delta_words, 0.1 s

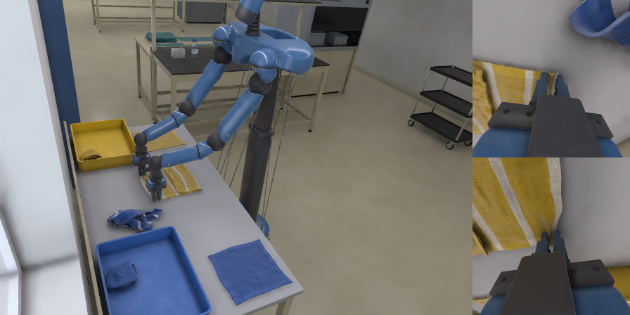R -415 1209 1636, 0 100 0, -87 0 -50, 13. L -293 1210 1427, 0 100 0, -87 0 -50, 19. Base. Camera 2045, 6 54 84, 99 -11 0

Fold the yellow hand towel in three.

R right 3 down 2 away 2 close 5 L right 3 down 2 away 1 close 10 B500500500
